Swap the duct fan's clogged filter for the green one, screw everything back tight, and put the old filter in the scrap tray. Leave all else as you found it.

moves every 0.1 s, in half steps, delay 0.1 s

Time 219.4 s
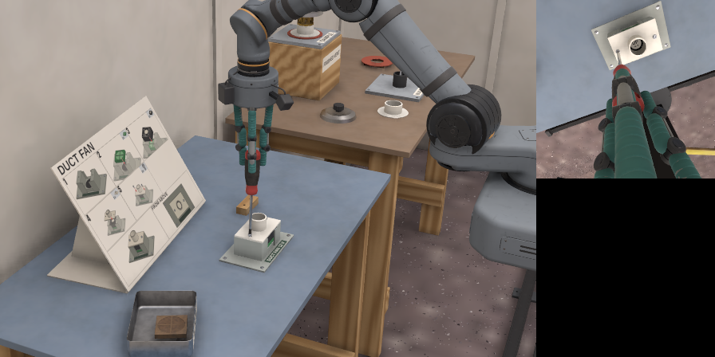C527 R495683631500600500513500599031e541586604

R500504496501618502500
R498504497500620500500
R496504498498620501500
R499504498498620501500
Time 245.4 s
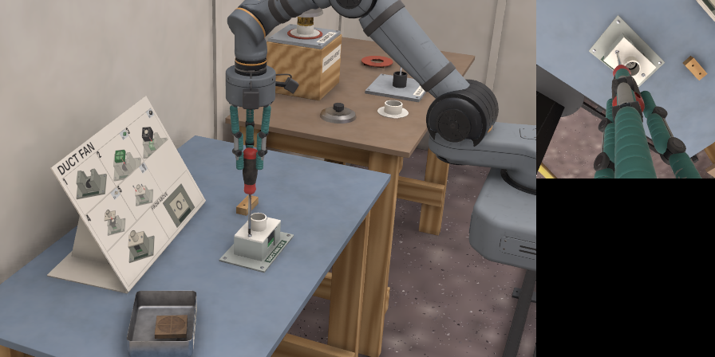C527 R493683632500600500408500540031e541585608

R501510502
hold
hold
R500508500500548500500
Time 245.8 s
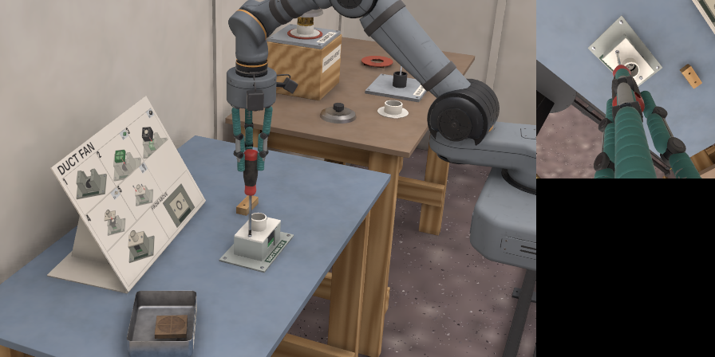C527 R494684632500600500407500536031e541586608

R503508501500598500500
R504508500500618500500
R504508500500618500500
R503508498500620500500
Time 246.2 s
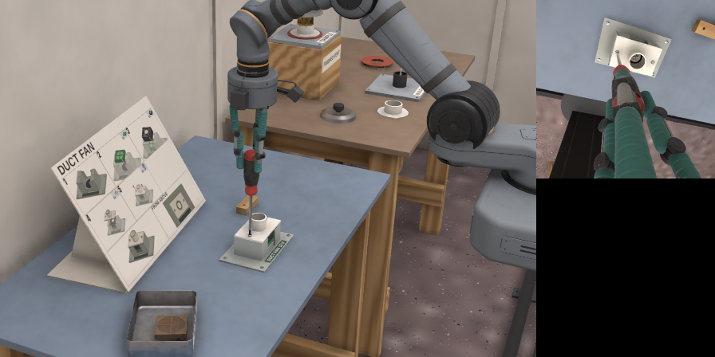C527 R494684632500600500450500586031e541586607

R503508498500620500500
R502508496500618500500
R501508495500620500500
R501508495500620500500
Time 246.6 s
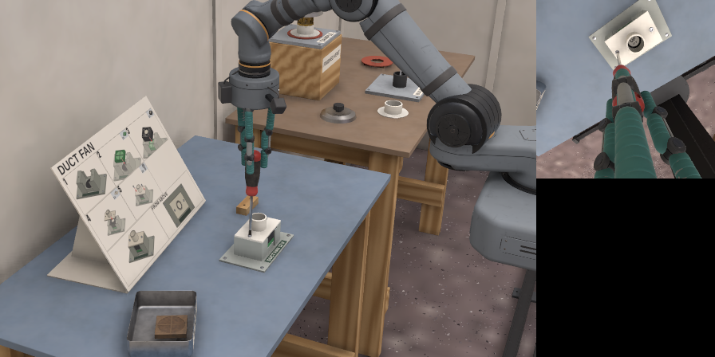C527 R495684632500600500534500594031e541586605

R500506496500620500500
R500506496500618500500
R497506495500620500500
R497506495500620500500
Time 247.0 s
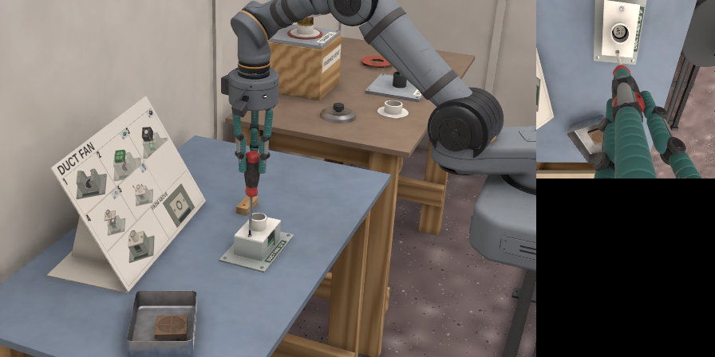C527 R495684630500600500594500535031e541587602

R496506498500620500500e496518486
R496506498499620503500
R496506498501616502500
R496506500500590500500
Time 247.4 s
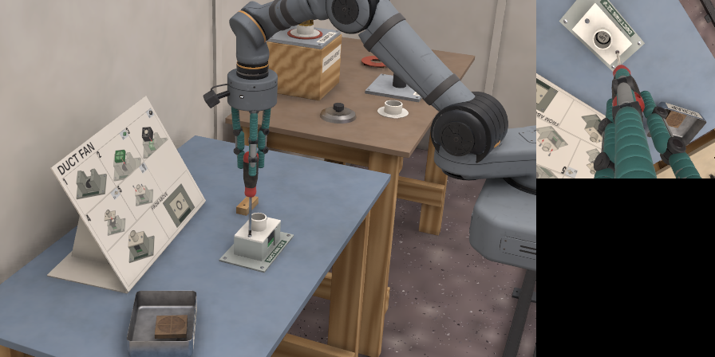C527 R494684630500600500587500452031e541590600

R498500501500502500500
hold
hold
hold
